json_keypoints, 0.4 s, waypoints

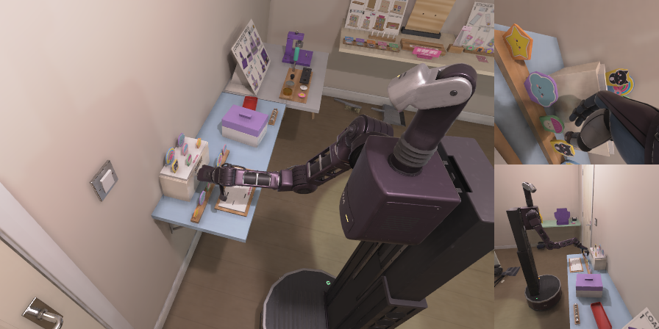R 545 -312 82, -1 -57 -82, 100 -8 5, 16, tips 13 25 104, 20 53 105, 5 54 105, -8 34 56, -18 33 50. Base. Camera 357 442 1019, 3 -67 -74, -100 -9 4
{"arm": {"points": [545.7, -242.9, 180.5, 526.7, -310.4, 81.4, 562.6, -313.3, 83.1], "thumb": [12.7, 24.9, 104.3], "index": [19.7, 53.4, 105.1], "middle": [5.2, 53.7, 104.8], "ring": [-8.2, 33.8, 55.5], "little": [-17.8, 32.8, 50.1]}, "base": [0.0, 0.0, 0.000]}

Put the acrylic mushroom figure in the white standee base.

{"arm": {"points": [549.5, -241.5, 157.2, 529.8, -308.6, 58.1, 565.9, -311.9, 59.8], "thumb": [12.7, 25.2, 103.9], "index": [19.7, 53.6, 105.1], "middle": [5.2, 53.8, 104.9], "ring": [-8.3, 34.5, 55.3], "little": [-17.5, 32.8, 50.7]}, "base": [0.0, -0.2, 0.000]}
